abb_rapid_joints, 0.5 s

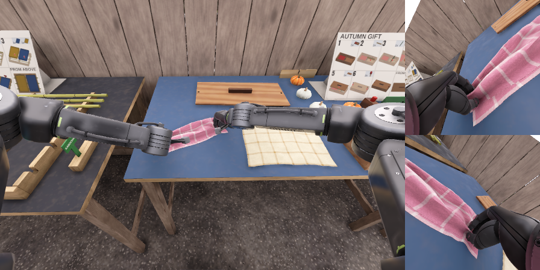R joints 90 31 -109 91 45 -40 65, 625 -65 11, 17 7 -98, 91 36 18, 0, tips 13 37 102, 18 50 105, 4 49 105, -10 46 103, -23 47 92. L joints 102 33 -124 115 41 -78 118, 537 149 12, 16 6 -99, -92 -36 -17, 2, tips 13 -36 102, 18 -51 105, 3 -51 104, -10 -47 102, -23 -49 92. Torso joints 611. Base. Head 0 46. Camera 132 0 482, 70 0 -72, 0 -100 0
T_ROB_R: MoveAbsJ [90.4,31.3,-109.3,91.0,45.1,-39.7,65.3], vmax, fine, tool0;
T_ROB_R: g_MoveTo 0.0;
T_ROB_R: Set_thumb [13.4,37.4,101.7];
T_ROB_R: Set_index [18.2,49.8,104.9];
T_ROB_R: Set_middle [3.6,48.9,104.7];
T_ROB_R: Set_ring [-10.2,46.0,102.8];
T_ROB_R: Set_little [-23.1,46.6,91.9];
T_ROB_L: MoveAbsJ [102.0,33.5,-123.9,114.8,40.8,-77.6,118.2], vmax, fine, tool0;
T_ROB_L: g_MoveTo 1.8;
T_ROB_L: Set_thumb [13.1,-36.4,101.9];
T_ROB_L: Set_index [18.0,-50.7,104.6];
T_ROB_L: Set_middle [2.9,-51.0,103.9];
T_ROB_L: Set_ring [-10.5,-46.7,102.3];
T_ROB_L: Set_little [-23.5,-48.8,91.5];
Set_torso [610.6];
Set_base [0.0,0.0,0.0];
Set_head [0.0,45.8];

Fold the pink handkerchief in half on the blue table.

T_ROB_R: MoveAbsJ [94.0,29.5,-109.5,89.0,55.1,-42.9,60.1], vmax, fine, tool0;
T_ROB_R: Set_thumb [14.3,46.6,98.1];
T_ROB_R: Set_index [17.4,41.1,101.8];
T_ROB_R: Set_middle [4.1,45.4,103.1];
T_ROB_R: Set_ring [-10.1,44.5,102.1];
T_ROB_R: Set_little [-23.1,46.0,91.9];
T_ROB_L: MoveAbsJ [104.7,35.6,-121.9,113.5,46.6,-74.0,111.3], vmax, fine, tool0;
T_ROB_L: g_MoveTo 0.0;
T_ROB_L: Set_thumb [14.8,-45.3,98.4];
T_ROB_L: Set_index [17.4,-42.1,101.7];
T_ROB_L: Set_middle [3.2,-49.0,103.2];
T_ROB_L: Set_ring [-10.5,-46.6,102.3];
T_ROB_L: Set_little [-23.4,-48.7,91.6];
